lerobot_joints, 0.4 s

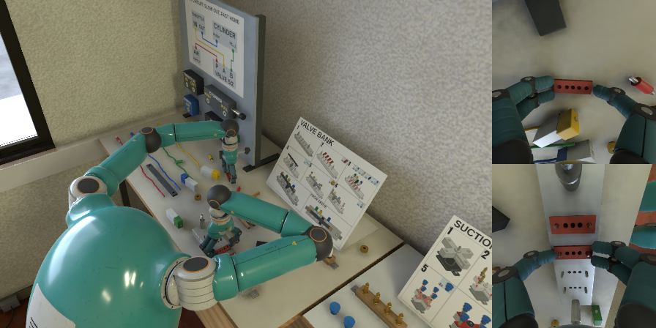R joints 105 56 -60 140 -83 97 121, 318 -98 33, 2 -1 -100, -97 24 -2, 48, tips 0 -34 131, 12 31 130, -12 31 130. L joints 111 46 -72 63 -90 92 -84, 642 158 5, 0 1 -100, -57 -82 -1, 54, tips 0 36 133, 12 -35 134, -12 -35 134. Torso joints 377. Base. Camera -302 -701 1048, 61 50 -61, 64 -77 1
{"right_j1.pos": 105.1, "right_j2.pos": 56.5, "right_j3.pos": -60.2, "right_j4.pos": 140.0, "right_j5.pos": -83.2, "right_j6.pos": 97.1, "right_j7.pos": 121.1, "right_grip.pos": 38, "right_thumb_x.pos": 0.0, "right_thumb_y.pos": -33.9, "right_thumb_z.pos": 131.3, "right_index_x.pos": 11.5, "right_index_y.pos": 31.2, "right_index_z.pos": 130.4, "right_middle_x.pos": -11.5, "right_middle_y.pos": 31.0, "right_middle_z.pos": 130.5, "left_j1.pos": 110.5, "left_j2.pos": 46.5, "left_j3.pos": -72.4, "left_j4.pos": 63.3, "left_j5.pos": -89.8, "left_j6.pos": 91.5, "left_j7.pos": -83.5, "left_grip.pos": 43, "left_thumb_x.pos": 0.0, "left_thumb_y.pos": 35.8, "left_thumb_z.pos": 133.5, "left_index_x.pos": 11.5, "left_index_y.pos": -35.2, "left_index_z.pos": 134.2, "left_middle_x.pos": -11.5, "left_middle_y.pos": -35.2, "left_middle_z.pos": 134.2, "t1.pos": 377.4, "forward.pos": 0.0, "left.pos": 0.0, "turn_left.pos": 0.0}

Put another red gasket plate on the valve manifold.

{"right_j1.pos": 105.2, "right_j2.pos": 56.5, "right_j3.pos": -60.2, "right_j4.pos": 139.9, "right_j5.pos": -83.0, "right_j6.pos": 97.1, "right_j7.pos": 121.0, "right_grip.pos": 35, "right_thumb_x.pos": 0.0, "right_thumb_y.pos": -32.9, "right_thumb_z.pos": 131.8, "right_index_x.pos": 11.5, "right_index_y.pos": 29.7, "right_index_z.pos": 129.9, "right_middle_x.pos": -11.5, "right_middle_y.pos": 29.5, "right_middle_z.pos": 130.3, "left_j1.pos": 110.4, "left_j2.pos": 46.5, "left_j3.pos": -72.4, "left_j4.pos": 63.3, "left_j5.pos": -89.9, "left_j6.pos": 91.4, "left_j7.pos": -83.5, "left_grip.pos": 35, "left_thumb_x.pos": 0.0, "left_thumb_y.pos": 30.7, "left_thumb_z.pos": 129.2, "left_index_x.pos": 11.5, "left_index_y.pos": -30.2, "left_index_z.pos": 130.2, "left_middle_x.pos": -11.5, "left_middle_y.pos": -30.2, "left_middle_z.pos": 130.2, "t1.pos": 377.3, "forward.pos": 0.0, "left.pos": 0.2, "turn_left.pos": 0.0}
